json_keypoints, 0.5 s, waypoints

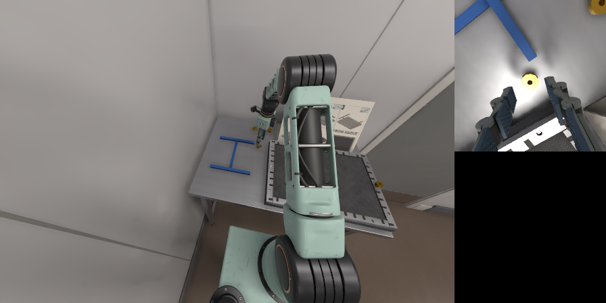R 609 87 72, -1 -1 -100, 94 -33 0, 46. Base. Head 12 52. Camera -7 151 715, 60 13 -79, 21 -98 0
{"arm": {"points": [609.6, 87.7, 191.5, 578.1, 98.0, 71.6, 639.9, 76.2, 71.4]}, "base": [0.0, 0.0, 0.000], "head": [0.210, 0.908]}

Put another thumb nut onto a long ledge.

{"arm": {"points": [610.2, 87.0, 150.8, 578.3, 96.0, 30.9, 640.9, 76.8, 30.6]}, "base": [0.1, 0.3, 0.000]}
